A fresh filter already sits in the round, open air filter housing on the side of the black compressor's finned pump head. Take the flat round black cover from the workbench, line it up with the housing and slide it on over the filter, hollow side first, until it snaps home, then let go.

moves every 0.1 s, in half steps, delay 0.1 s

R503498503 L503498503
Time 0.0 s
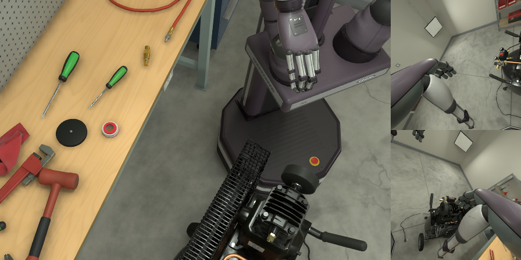C562 R565720413500600500541500409114t515476637i521609641m504609641r487610636l472611618e549714512 L650720402500600500459500591114t515524637i521391641m504391641r487390636l472389618e677708501

R490502503
R473510505
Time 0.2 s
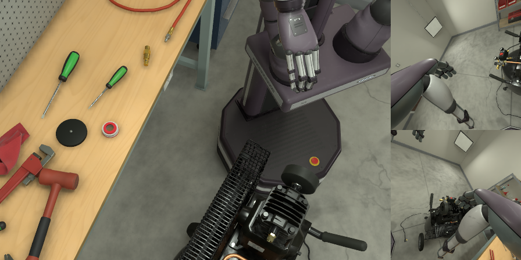C562 R564720413500600500541500409114t515476637i521609641m504609641r487610636l472611618e549714512 L650720402500600500459500591114t515524637i521391641m504391641r487390636l472389618e677708501

R447520508500502500500
R425530510500506500500
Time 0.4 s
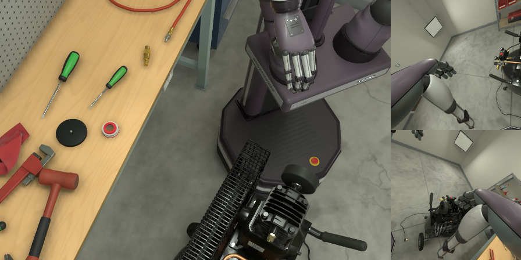C562 R561721414500600500541500409114t515476637i521609641m504609641r487610636l472611618e549715513 L650720402500600500459500591114t515524637i521391641m504391641r487390636l472389618e677708501

R405538511500516500500
R392544511500526500500 L501500502
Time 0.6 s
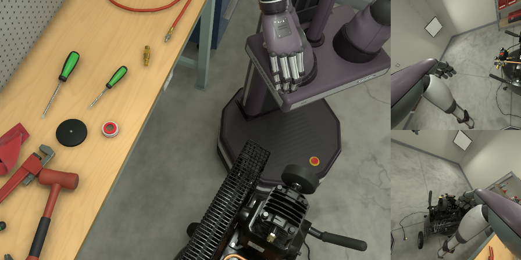C562 R553724414500600500538500407114t515476637i521609641m504609641r487610636l472611618e548716515 L650720402500600500459500591114t515524637i521391641m504391641r487390636l472389618e677708501

R385548512498536501500
R382550515498540501500
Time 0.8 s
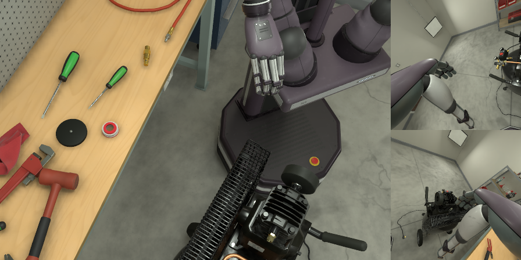C562 R543729415501600500529500404114t515476637i521609641m504609641r487610636l472611618e548717518 L650720402500600500459500591114t515524637i521391641m504391641r487390636l472389618e677708501

R384550513500544503500
R387550513501546502500
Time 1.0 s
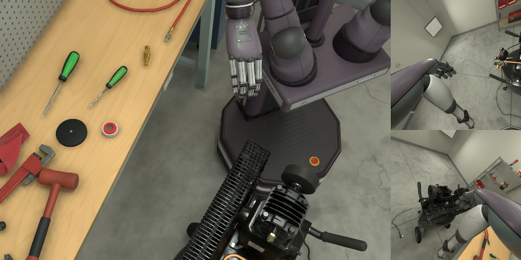C562 R533733416501600500516500401114t515476637i521609641m504609641r487610636l472611618e550717520 L650720402500600500459500591114t515524637i521391641m504391641r487390636l472389618e677708501

R391548512501546502500
R395546511498546501500
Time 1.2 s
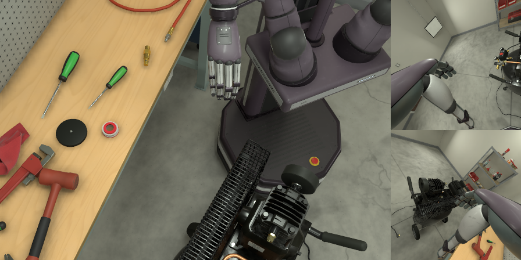C562 R523737417501600501502501400114t515476637i521609641m504609641r487610636l472611618e551717521 L650720402500600500459500591114t515524637i521391641m504391641r487390636l472389618e677708501

R400544510498546501500
R402546511500546503500
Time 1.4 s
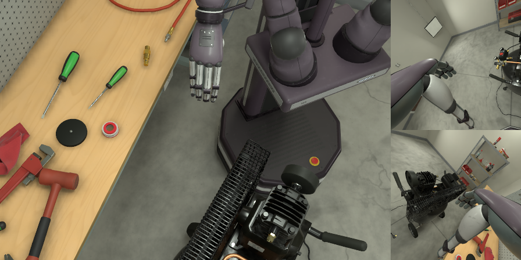C562 R514741418501600500489500401114t515476637i521609641m504609641r487610636l472611618e553716521 L650720402500600500459500591114t515524637i521391641m504391641r487390636l472389618e677708501

R405546511500546503500
R405546511500546503500
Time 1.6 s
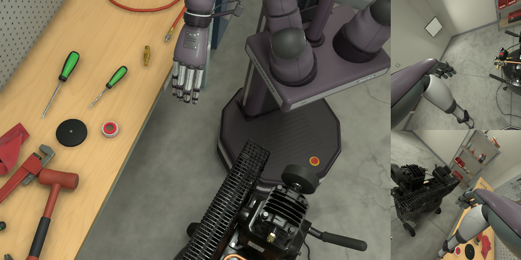C562 R505746419500600500475500403114t515476637i521609641m504609641r487610636l472611618e555715520 L650720402500600500459500591114t515524637i521391641m504391641r487390636l472389618e677708501

R405546511498546501500
R405546511500546500500
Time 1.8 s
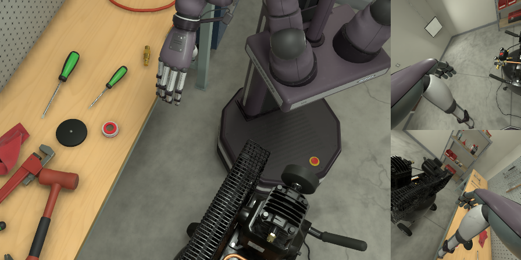C562 R497750419500600500462500408114t515476637i521609641m504609641r487610636l472611618e557713518 L650720402500600500459500591114t515524637i521391641m504391641r487390636l472389618e677708501

R405548511500546500500
R405548508500546503500
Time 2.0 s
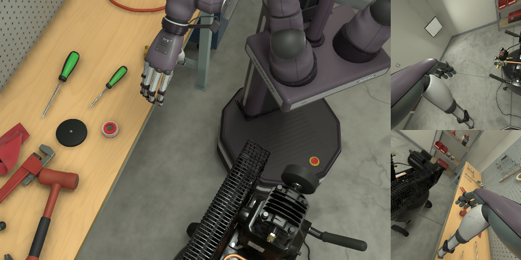C562 R489754420501600500450501414114t515476637i521609641m504609641r487610636l472611618e558712514 L650720402500600500459500591114t515524637i521391641m504391641r487390636l472389618e677708501

R404550509500546503500
R401554509500546503500
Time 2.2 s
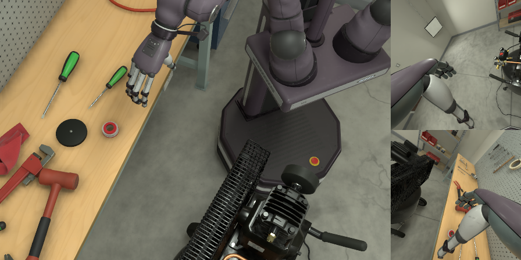C562 R480758421501600500438500421114t515476637i521609641m504609641r487610636l472611618e559710509 L650720402500600500459500591114t515524637i521391641m504391641r487390636l472389618e677708501

R398558512500546503500
R395562511500546503500
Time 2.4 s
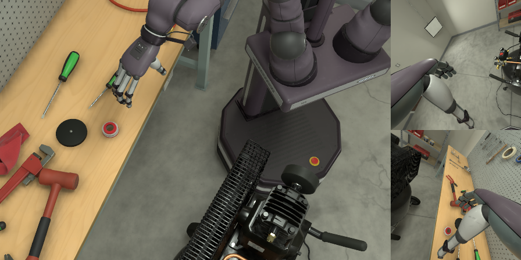C562 R471763422501600500428500431114t515476637i521609641m504609641r487610636l472611618e558709503 L650720402500600500459500591114t515524637i521391641m504391641r487390636l472389618e677708501

R392564511501544502500
R391566510500544500500
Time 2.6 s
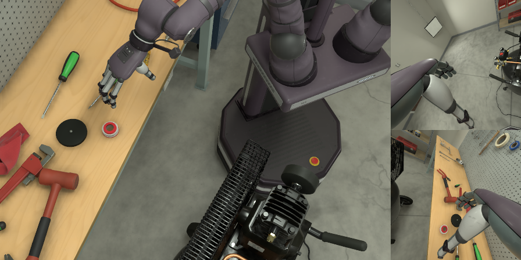C562 R462769423501600500419501441114t515476637i521609641m504609641r487610636l472611618e556708495 L650720402500600500459500591114t515524637i521391641m504391641r487390636l472389618e677708501

R391570510498538501500
R393574508500532503500
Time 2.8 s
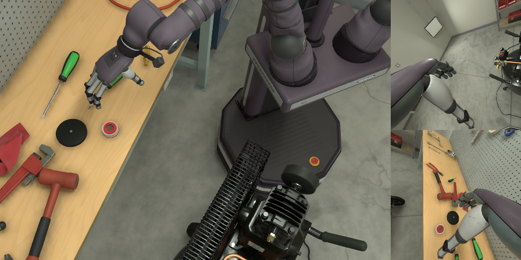C562 R453775424501600500413501451114t515476637i521609641m504609641r487610636l472611618e553709485 L650720402500600500459500591114t515524637i521391641m504391641r487390636l472389618e677708501

R395576511500520503500 L503498503
R398578509
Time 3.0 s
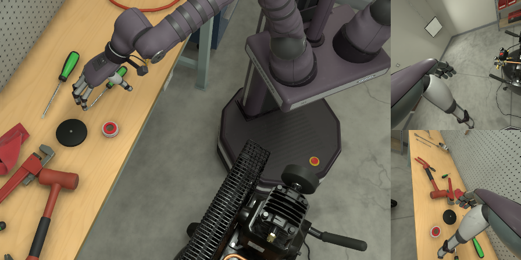C562 R443782425501600500409501458114t515476637i521609641m504609641r487610636l472611618e549712473 L650720402500600500459500591114t515524637i521391641m504391641r487390636l472389618e677708502

R400582508500504503500
R401586506
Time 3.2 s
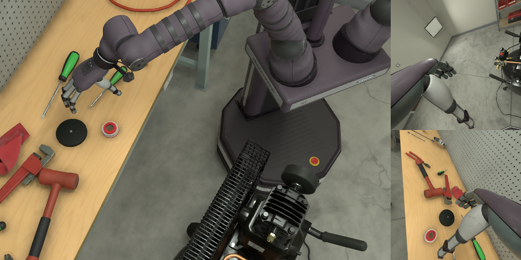C562 R435789425501600500409501460114t515476637i521609641m504609641r487610636l472611618e544718461 L650720402500600500459500591114t515524637i521391641m504391641r487390636l472389618e677708502

R408594508
R415600511
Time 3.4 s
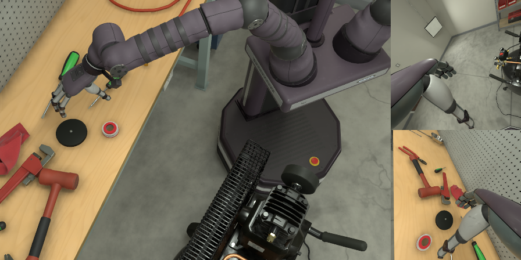C562 R426797426500600501408501460114t515476637i521609641m504609641r487610636l472611618e537725453 L650720402500600500459500591114t515524637i521391641m504391641r487390636l472389618e678708502

R430602509
R443598506
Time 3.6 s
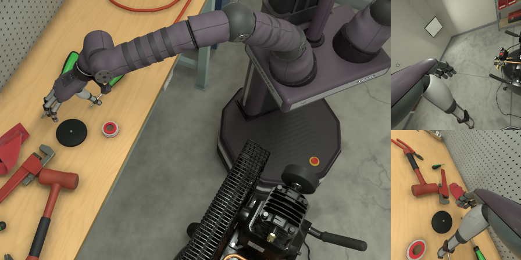C562 R419806427501600501408501460114t515476637i521609641m504609641r487610636l472611618e530732450 L650720402500600500459500591114t515524637i521391641m504391641r487390636l472389618e678708502

R461586503
R476572502
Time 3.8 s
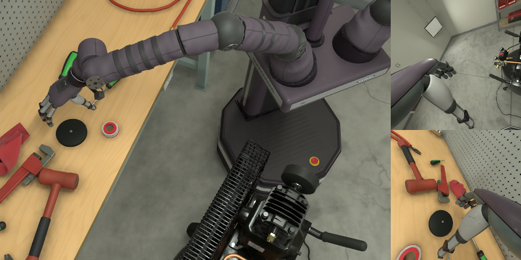C562 R415814427500600501408501460114t515476637i521609641m504609641r487610636l472611618e526738449 L650720402500600500459500591114t515524637i521391641m504391641r487390636l472389618e678708502

R487554500
R493540501
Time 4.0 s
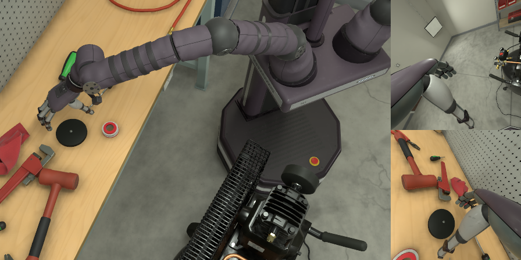C562 R413819427500600500408500460114t515476637i521609641m504609641r487610636l472611618e524741449 L650720402500600500459500591114t515524637i521391641m504391641r487390636l472389618e678708502

R498526501
R501516502
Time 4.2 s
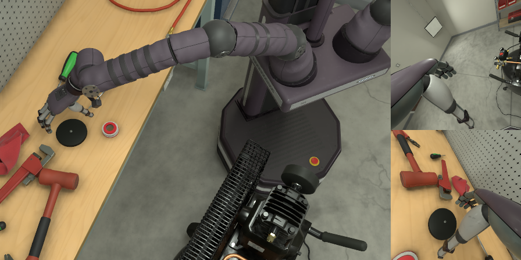C562 R413822427500600500408500460114t515476637i521609641m504609641r487610636l472611618e523742448 L650720402500600500459500591114t515524637i521391641m504391641r487390636l472389618e678708502

hold
R503502500
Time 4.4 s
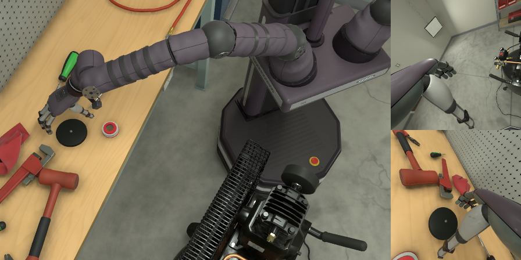C562 R413823427500600500408500460114t515476637i521609641m504609641r487610636l472611618e523742448 L650720402500600500459500591114t515524637i521391641m504391641r487390636l472389618e678708502

hold
R501498502
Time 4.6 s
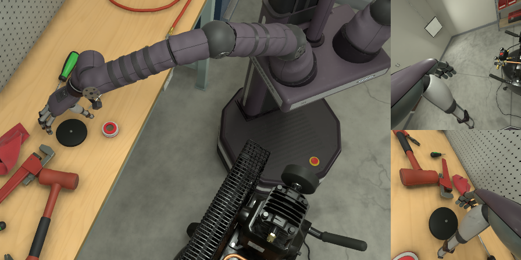C562 R413824427500600500408500460114t515476637i521609641m504609641r487610636l472611618e523742448 L650720402500600500459500591114t515524637i521391641m504391641r487390636l472389618e678708502

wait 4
R503496503
hold
hold
